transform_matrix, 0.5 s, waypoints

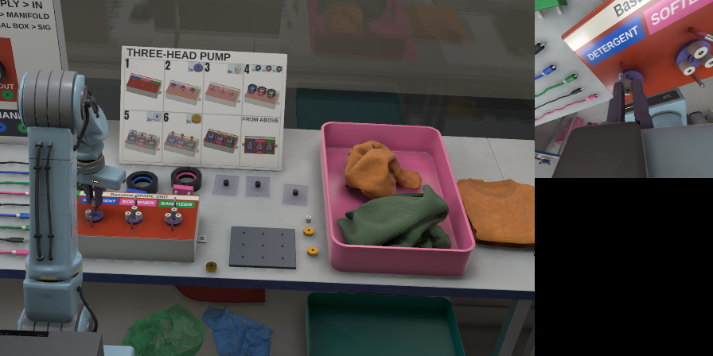R 468 19 113, 0 0 -100, -26 -97 0, 10. Camera -809 -322 1177, 79 -3 -61, 1 -100 5
matrix: 0.967 -0.256 -0.001 0.468 -0.256 -0.967 0.001 0.019 -0.001 -0.001 -1.000 0.113; gripper: 0.010

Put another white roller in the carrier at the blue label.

matrix: 0.966 -0.257 0.006 0.467 -0.257 -0.966 -0.002 0.020 0.006 0.001 -1.000 0.095; gripper: 0.000
